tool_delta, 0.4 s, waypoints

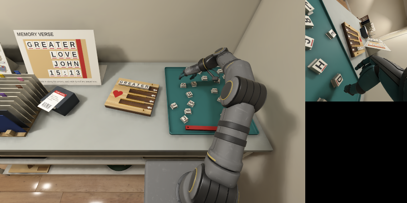R 184 555 586, -10 93 34, -99 -8 -7, 33, tips 12 8 105, 13 71 106, 5 37 62. Base. Head 0 53. Camera 633, 0 79 61, 100 0 0

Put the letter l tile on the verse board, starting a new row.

R500428516504487487501t500500500i500500500m500500500
